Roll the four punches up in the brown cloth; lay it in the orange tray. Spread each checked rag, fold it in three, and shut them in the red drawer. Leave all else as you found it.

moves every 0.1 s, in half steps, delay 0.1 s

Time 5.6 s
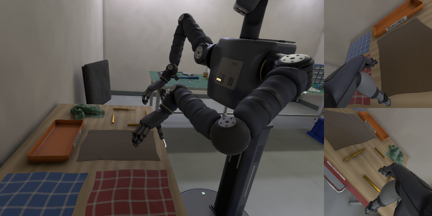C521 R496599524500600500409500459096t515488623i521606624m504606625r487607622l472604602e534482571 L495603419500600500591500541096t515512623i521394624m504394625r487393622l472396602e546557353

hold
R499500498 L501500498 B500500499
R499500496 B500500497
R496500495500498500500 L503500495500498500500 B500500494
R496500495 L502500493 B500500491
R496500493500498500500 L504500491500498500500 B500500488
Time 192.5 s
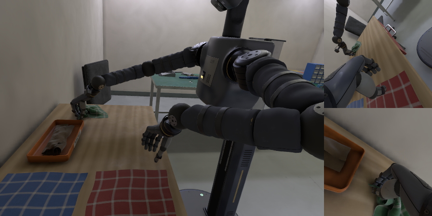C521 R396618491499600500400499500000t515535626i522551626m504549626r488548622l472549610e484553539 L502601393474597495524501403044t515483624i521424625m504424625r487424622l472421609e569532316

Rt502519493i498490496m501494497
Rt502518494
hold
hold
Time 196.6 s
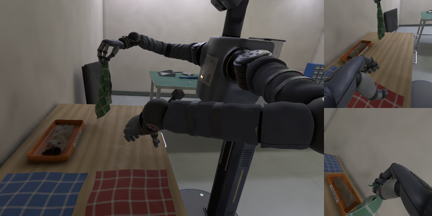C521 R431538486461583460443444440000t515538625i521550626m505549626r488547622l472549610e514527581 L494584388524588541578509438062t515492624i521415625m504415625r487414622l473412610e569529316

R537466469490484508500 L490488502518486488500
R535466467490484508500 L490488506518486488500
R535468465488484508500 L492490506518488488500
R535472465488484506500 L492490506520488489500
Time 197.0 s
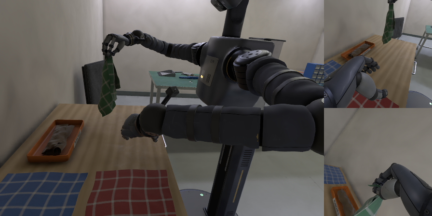C521 R440529479461575447457434438000t515538625i521550626m505549626r488547622l472549610e515527582 L492580389527577557585509449062t515492624i521415625m504415625r487414622l473412610e569530316

R537474461488486506500 L492490508520486491500
R537474459488486506500 L492490510520486491500
R535478459490486506500 L492492510520488491500
R531482461490488506500 L492492510520490492500
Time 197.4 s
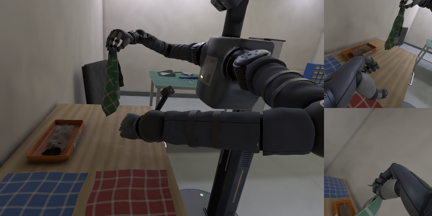C521 R448523470465568436467427440000t515538625i521550626m505549626r488547622l472549610e513528581 L490578392526565571591509459062t515492624i521415625m504415625r487414622l473412610e569531316

R521490475 L494496506512494494500
L498498502
hold
hold
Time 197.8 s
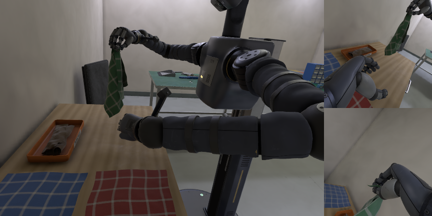C521 R453520464466564431472424442000t515538625i521550626m505549626r488547622l472549610e511529579 L489576393525557578593508464062t515492624i521415625m504415625r487414622l473412610e569532316

R500500500
hold
hold
hold
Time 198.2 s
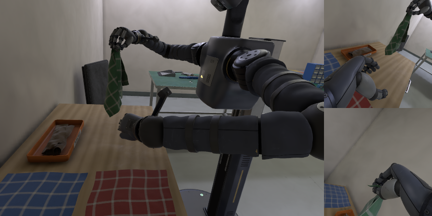C521 R453520464466564431472424442000t515538625i521550626m505549626r488547622l472549610e511529579 L489576393525557578593508464062t515492624i521415625m504415625r487414622l473412610e569532316

hold
hold
hold
hold
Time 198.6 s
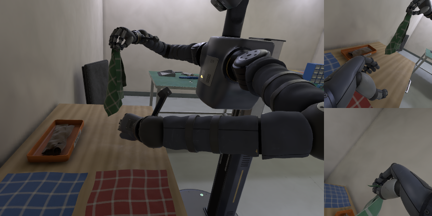C521 R453520464466564431472424442000t515538625i521550626m505549626r488547622l472549610e511529579 L489576393525557578593508464062t515492624i521415625m504415625r487414622l473412610e569532316

hold
hold
hold
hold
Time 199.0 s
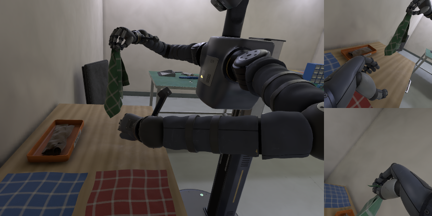C521 R453520464466564431472424442000t515538625i521550626m505549626r488547622l472549610e511529579 L489576393525557578593508464062t515492624i521415625m504415625r487414622l473412610e569532316

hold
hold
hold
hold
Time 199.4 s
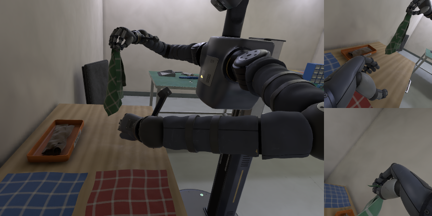C521 R453520464466565431472424442000t515538625i521550626m505549626r488547622l472549610e511529579 L489576393525557578593508464062t515492624i521415625m504415625r487414622l473412610e569532316

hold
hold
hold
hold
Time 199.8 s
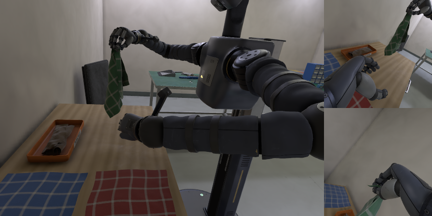C521 R453520464466565431472424442000t515538625i521550626m505549626r488547622l472549610e511529579 L489576393525557578593508464062t515492624i521415625m504415625r487414622l473412610e569532316

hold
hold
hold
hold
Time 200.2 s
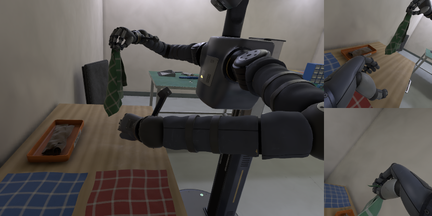C521 R453520464466565431472424442000t515538625i521550626m505549626r488547622l472549610e511529579 L489576393525557578593508464062t515492624i521415625m504415625r487414622l473412610e569532316

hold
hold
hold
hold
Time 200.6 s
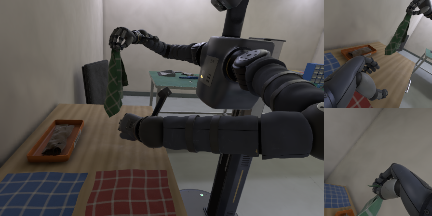C521 R453520464466565431472424442000t515538625i521550626m505549626r488547622l472549610e511529579 L489576393525557578593508464062t515492624i521415625m504415625r487414622l473412610e569532316

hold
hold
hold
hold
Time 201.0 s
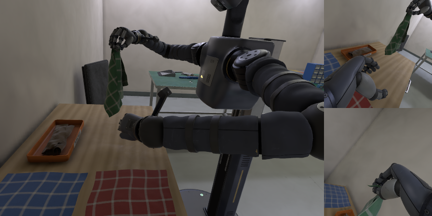C521 R453520464466565431472424442000t515538625i521550626m505549626r488547622l472549610e511529579 L489576393525557578593508464062t515492624i521415625m504415625r487414622l473412610e569532316

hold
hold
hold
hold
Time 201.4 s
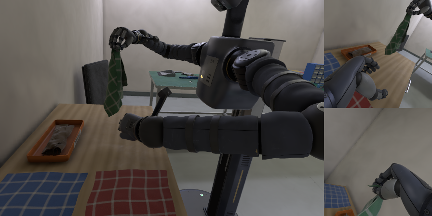C521 R453520464466565431472424442000t515538625i521550626m505549626r488547622l472549610e511529579 L489576393525557578593508464062t515492624i521415625m504415625r487414622l473412610e569532316

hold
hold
L487492530506488496500t500497500i500503500m500502500r500502500l500501500e488496500
Re500494502 L472486561512478492500t500494500i500506500m500505500r500505500l500509500e472504503
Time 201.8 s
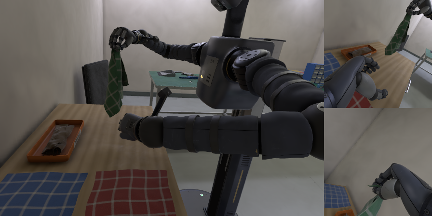C521 R453520464466565431472424442000t515538625i521550626m505549626r488547622l472549610e511529579 L489576393525557578593508464062t515492624i521415625m504415625r487414622l473412610e569532316

L466482571514476492500l500506500
L468486569512476494500t500495500i500505500m500505500r500505500l500503499
L470486565512476494500t500496500i500504500m500505500r500505500l500502499
L474488563512476494500t499500500i500501500m500500501
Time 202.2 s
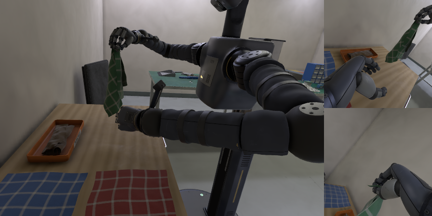C521 R453520464466564431472424442000t515538625i521550626m505549626r488547622l472549610e511528579 L483573406516550585597506478052t515487624i521420625m504419625r487418622l473419610e562534317

L477490559510478496500t500495500i500503500m500501500r500503500l500502500
L479492557510482498500t500498500i500501500m500502500
L479494555508482498500t500496499i500502500e413442524
L479496553506480498500t499500500i500500501e411446530
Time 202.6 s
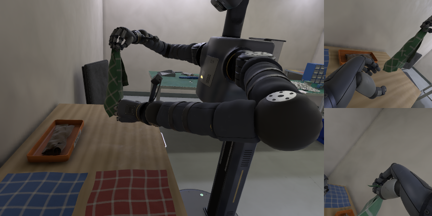C521 R453520464466565431472424442000t515538625i521550626m505549626r488547622l472549610e511528579 L476570421502541591600504497044t515482624i521424625m504422625r487423622l473421609e549529319

Re500498500 L481498552506480498500t500501500i500500501e419464536
L483500552506482498500i500499500
L483498552506482498500i500500499
L481498550506482498500
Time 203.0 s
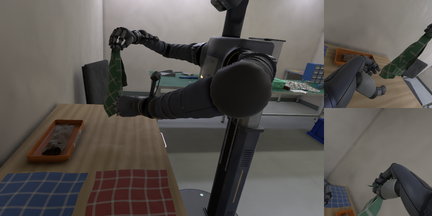C521 R453520464466565431472424442000t515538625i521550626m505549626r488547622l472549610e511528579 L471569433489536593599502511043t515482624i521424626m504424625r487423622l473421609e531521326

L483500550506484498500
L485498548504486500500
L487498546504486500500
L489500544504486500500
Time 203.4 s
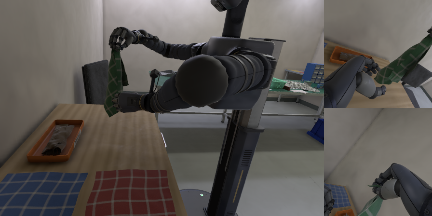C521 R453520464466565431472424442000t515538625i521550626m505549626r488547622l472549610e511528579 L467569444478533592597501523043t515483624i521424625m504424625r487423622l473421609e517521336

L493500530
L498500510500496500500
hold
hold
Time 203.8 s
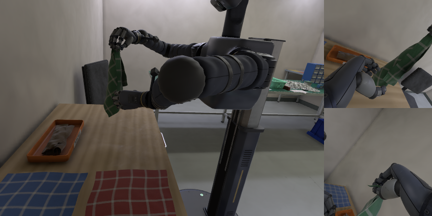C521 R453520464466564431472424442000t515538625i521550626m505549626r488547622l472549610e511528579 L465569450472531591596500529043t515483624i521424625m504424625r487423622l473421609e511523343

hold
hold
L488500510502506500500t500495500i500504500m500505500r500505500l500505500
L478500519504512500500
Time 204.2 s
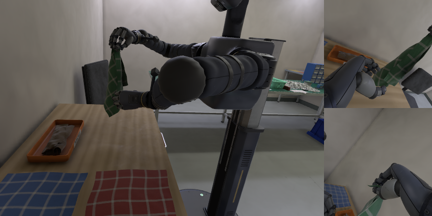C521 R453520464466565431472424442000t515538625i521550626m505549626r488547622l472549610e511528579 L465569450472531591596500529043t515483624i521424625m504424625r487423622l473421609e511523343

L475502521504512500500i500504500m500505500r500505500l500505500
L477502521504510502500t500496500i500504500m500503500r500503500l500503500
L481502522502508502500i500501500m500501500
L488502520502506500500t500498500i500502500m500501500e486496518
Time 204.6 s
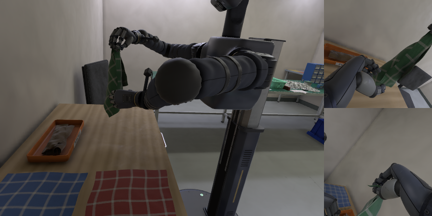C521 R453520464466565431472424442000t515538625i521550626m505549626r488547622l472549610e511528579 L460569454479528594598500521033t515478624i521429625m504430625r487429622l473427609e509525345

L492502520t500497500m500502500e486498518
L496504520t500492498i500504499m500503499
L498506520t500498500i500500501m500501500
L496504520t500502500m500499500
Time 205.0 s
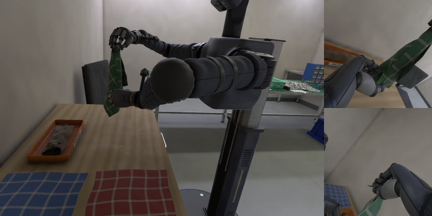C521 R453520464466565431472424442000t515538625i521550626m505549626r488547622l472549610e511528579 L458570459482528594598500519027t515474624i521431625m504432625r487430622l473428609e506525349

L496504518i500499501
L498506518
L498506518
L498506516
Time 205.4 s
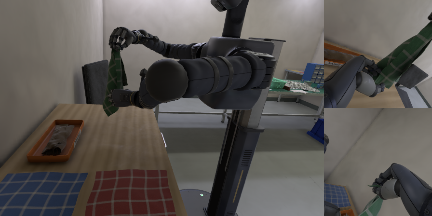C521 R453520464466564431472424442000t515538625i521550626m505549626r488547622l472549610e511528579 L458571463482528594598500519029t515475624i521431626m504431625r487430622l473428609e504526352

L498504508
hold
L502500500
hold
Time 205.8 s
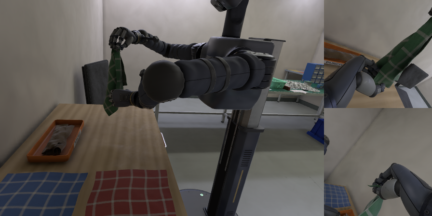C521 R453520464466564431472424442000t515538625i521550626m505549626r488547622l472549610e511528579 L457572465482528594598500519029t515475624i521431626m504431625r487430622l473428609e502527354

hold
hold
hold
hold
